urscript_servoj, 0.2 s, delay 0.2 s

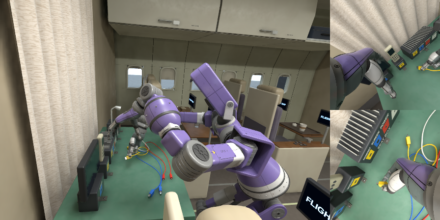R joints 115 25 -73 90 -104 77 -37, 599 46 61, 9 84 -54, 33 -53 -78, 1, tips 10 34 124, 17 55 126, 6 45 63, -10 44 56. L joints 136 45 -67 98 73 -97 48, 575 183 241, 0 0 -100, -100 0 0, 96, tips 15 12 123, 21 -106 124, 4 -106 125, -13 -107 122. Torso joints 309. Base. Camera 390 838 569, 4 -96 -29, -100 -6 6
servoj([1.9984, 0.4405, -1.2799, 1.5736, -1.8085, 1.3381, -0.6424]) # right
rq_move(252) # right
set_thumb([0.010, 0.034, 0.124]) # right
set_index([0.017, 0.055, 0.126]) # right
set_middle([0.006, 0.045, 0.063]) # right
set_ring([-0.010, 0.044, 0.056]) # right
servoj([2.3746, 0.7824, -1.1633, 1.7046, 1.2797, -1.6967, 0.8415]) # left
rq_move(0) # left
set_thumb([0.015, 0.012, 0.123]) # left
set_index([0.021, -0.106, 0.124]) # left
set_middle([0.004, -0.106, 0.125]) # left
set_ring([-0.013, -0.107, 0.122]) # left
set_torso([0.309])
set_base([0.000, 0.000, 0.0000])

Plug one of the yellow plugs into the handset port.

servoj([2.1362, 0.4407, -1.4556, 1.7273, -2.0143, 1.4916, -0.6371]) # right
rq_move(255) # right
set_thumb([0.017, 0.054, 0.117]) # right
set_index([0.020, 0.036, 0.117]) # right
set_middle([0.006, 0.044, 0.063]) # right
set_ring([-0.010, 0.043, 0.056]) # right
servoj([2.3761, 0.7819, -1.1627, 1.7040, 1.2801, -1.6977, 0.8411]) # left
